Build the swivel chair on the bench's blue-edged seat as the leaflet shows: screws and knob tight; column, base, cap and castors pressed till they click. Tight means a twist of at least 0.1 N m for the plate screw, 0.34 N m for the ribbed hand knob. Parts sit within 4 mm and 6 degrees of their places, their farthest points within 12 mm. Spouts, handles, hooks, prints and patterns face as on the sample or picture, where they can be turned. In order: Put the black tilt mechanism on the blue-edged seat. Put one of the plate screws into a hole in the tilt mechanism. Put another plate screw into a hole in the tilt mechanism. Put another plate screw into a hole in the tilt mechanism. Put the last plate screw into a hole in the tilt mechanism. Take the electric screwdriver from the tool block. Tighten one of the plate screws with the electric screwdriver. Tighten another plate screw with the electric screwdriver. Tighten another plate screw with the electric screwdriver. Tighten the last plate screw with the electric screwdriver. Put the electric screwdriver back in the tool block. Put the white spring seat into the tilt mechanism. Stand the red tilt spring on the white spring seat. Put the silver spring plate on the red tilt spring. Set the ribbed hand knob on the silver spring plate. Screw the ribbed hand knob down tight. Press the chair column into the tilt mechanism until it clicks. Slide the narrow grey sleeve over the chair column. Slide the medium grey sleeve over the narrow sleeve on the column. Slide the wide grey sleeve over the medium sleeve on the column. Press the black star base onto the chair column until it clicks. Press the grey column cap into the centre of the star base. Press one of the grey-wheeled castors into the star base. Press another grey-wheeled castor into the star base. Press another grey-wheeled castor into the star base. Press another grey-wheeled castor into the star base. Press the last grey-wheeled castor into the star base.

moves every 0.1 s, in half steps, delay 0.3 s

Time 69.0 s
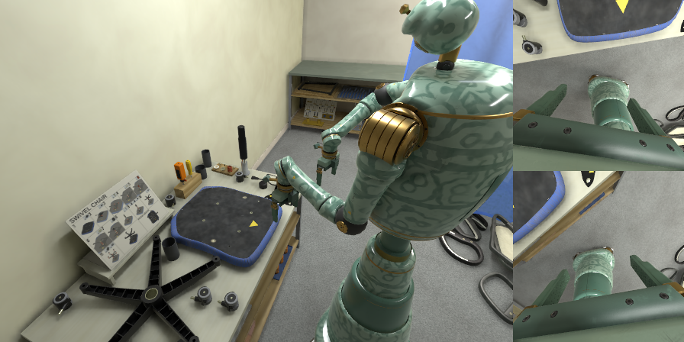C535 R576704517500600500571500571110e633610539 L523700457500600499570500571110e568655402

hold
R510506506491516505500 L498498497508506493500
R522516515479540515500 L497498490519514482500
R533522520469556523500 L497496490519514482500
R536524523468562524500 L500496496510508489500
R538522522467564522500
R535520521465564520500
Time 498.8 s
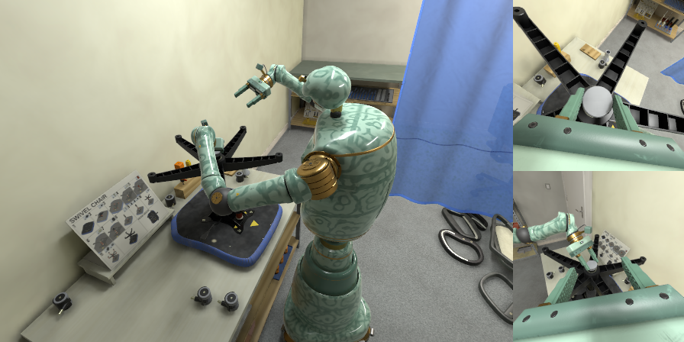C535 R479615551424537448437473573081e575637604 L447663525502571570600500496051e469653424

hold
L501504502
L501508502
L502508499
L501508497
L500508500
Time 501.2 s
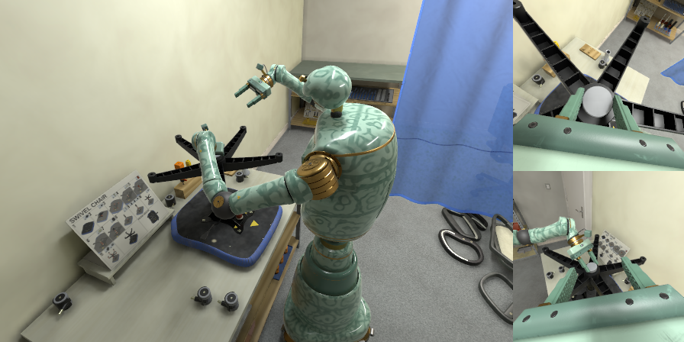C535 R479615551424537448437473573081e575637604 L447667524503570572600500496051e470656423

hold
L501496497
L499478482
L495458464500502504500
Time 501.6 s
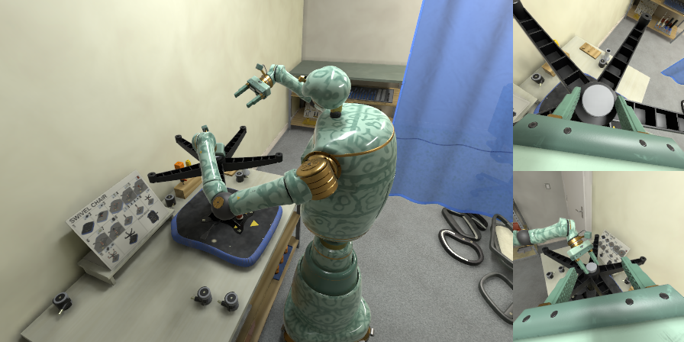C535 R479615551424537448437473573081e575637604 L447669524503571571600500496063e470656423

L481448439499506519500
L464454419499510533500e494488439
L449482405495514547500
L438514397491516556516
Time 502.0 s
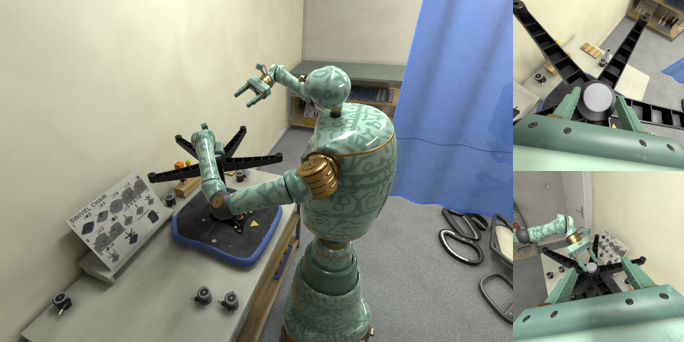C535 R479615551424537447437473573081e575637604 L446665521502571570600501496063e469654420

L442534393487520554500
L455544392485522546500
L472556393481524539500
L487566394478526534500
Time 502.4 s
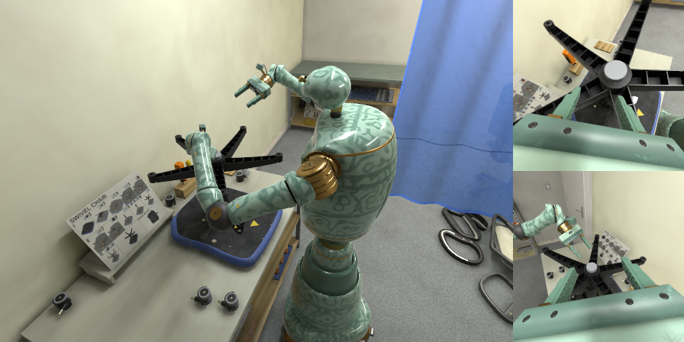C535 R479615551424537447437473573081e575637604 L436660502485571568594533486073e470654405

L501574400474528527500
L511580401472530523500
L522584406470530520500
L526588410469530518500
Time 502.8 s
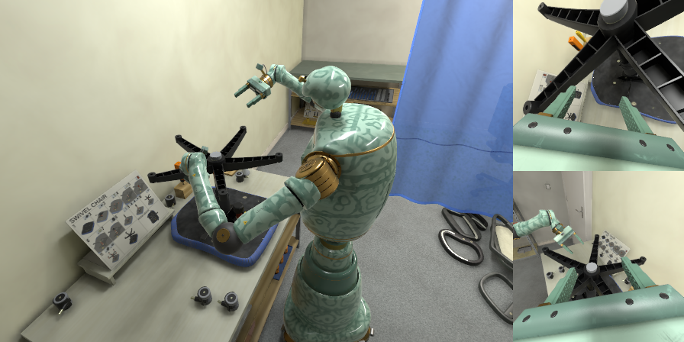C535 R479615551424537447437473573081e575637604 L430672479475574562576555465079e477658386

L532590416469530518500
L537592420468528521500
L543594424468526524500
L544594425469526525500e548498456
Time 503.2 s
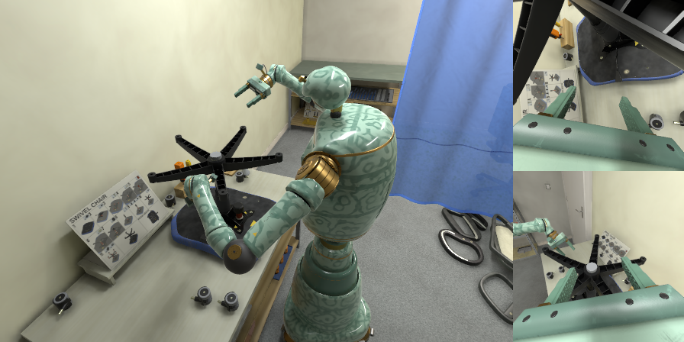C535 R479615551424537447437473573081e575637604 L434690458475582551556555438079e486658371

L545592430471526526500e550498459
L546590432472526528500
L547590433473526530500
L547588433475526533500
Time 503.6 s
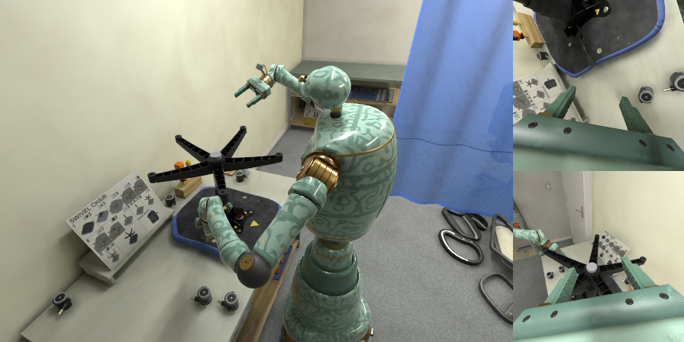C535 R479615551424537447437473573081e575637604 L442710442469588536532546417079e497657360

L549588434476528535500
L548586432476530535500
L547582433478532534500
L547580433479534535500
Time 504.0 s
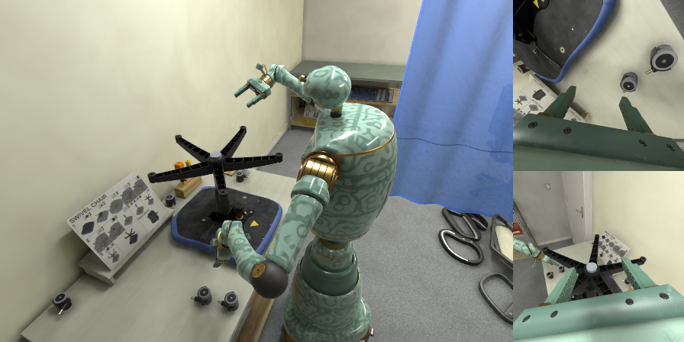C535 R479615551424537447437473573081e575636604 L452729428456586526506532405079e507656353

L548578432479534535500
L548574435480534533500
L532546460487524521500
L512514486
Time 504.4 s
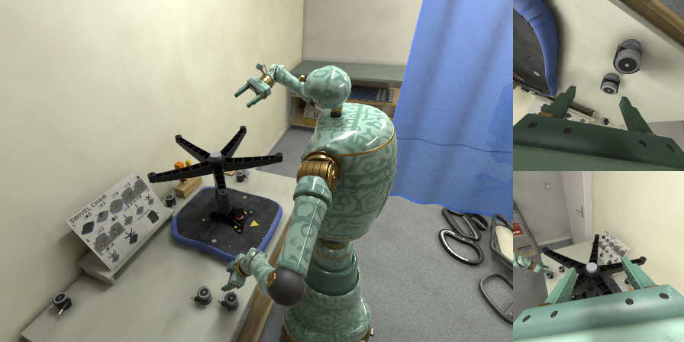C535 R479615551424537447437473573081e575636604 L463748413442577525477514404079e517658349

hold
hold
hold
hold
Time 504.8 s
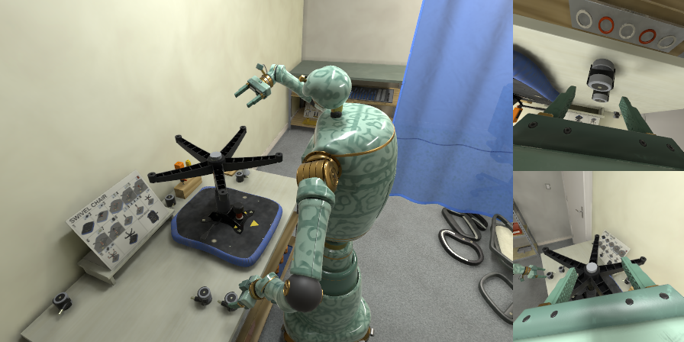C535 R479615551424537448437473573081e575636604 L470758404435571528460500408079e525662349

L498500501
hold
hold
L500498500
hold
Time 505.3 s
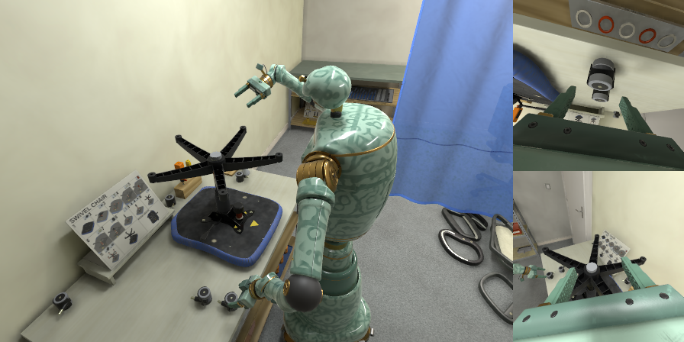C535 R479615551424537448437473573081e575636604 L470758404435570528460500408079e525662349

hold
L482532506
L465562511
L466564513
L474550511
L483536507499498498500
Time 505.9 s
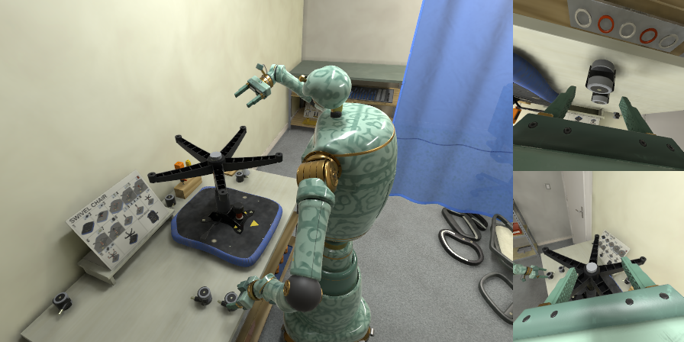C535 R479615551424537448437473573081e575636604 L467763405435570528460500408079e526665350

L489526504
L494514501
L498504501
hold
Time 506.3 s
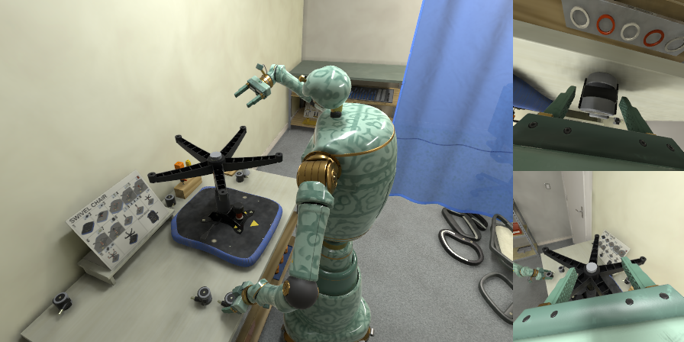C535 R479615551424537448437473573081e575636604 L462773407435571527461500408079e526676358

L500498500500500500460
L499498498500500500460
L500500500500500500460
L500500500500500500490
